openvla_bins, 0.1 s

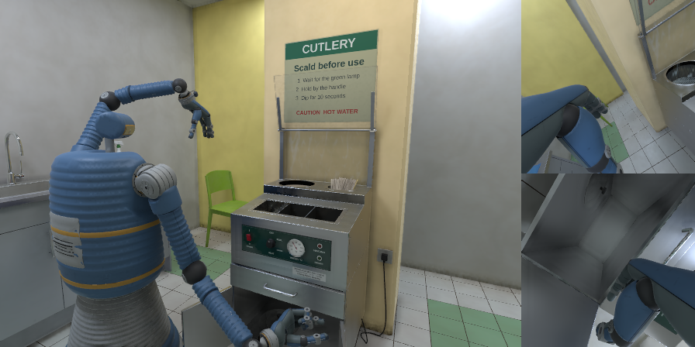R 252 653 1213, 100 -5 -6, 5 -18 98, 37, tips 26 31 198, 27 119 200, 11 70 119, -19 65 106. L -367 -240 1787, 0 99 15, -48 13 -87, 154, tips 26 17 196, 37 -167 198, 7 -168 200, -22 -169 194. Camera 1147, 0 -99 -15

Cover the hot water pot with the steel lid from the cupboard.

122 136 141 126 116 133 62 128 128 128 128 128 128 128 128 128 128 128 128 128 128 128 128 128 128 255 128 128 128 128 128 128 128 128 128 128 128 128
